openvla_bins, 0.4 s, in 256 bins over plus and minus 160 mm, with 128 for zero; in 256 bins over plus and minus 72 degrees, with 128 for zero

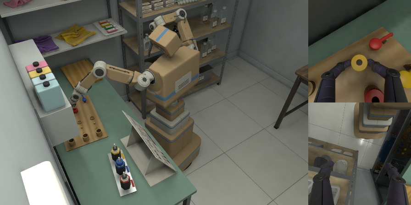R 7 -433 2177, 1 73 68, -68 50 -53, 126, tips 0 -74 146, 0 74 147. L -679 72 1945, -58 57 58, 7 -68 73, 37, tips 0 26 146, 0 -27 147. Base. Camera 1400, -1 -73 -68

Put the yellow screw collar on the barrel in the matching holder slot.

128 128 128 128 128 128 255 128 128 128 128 128 128 132 120 115 129 127 126 39 128 116 123 128 145 119 128 128 128
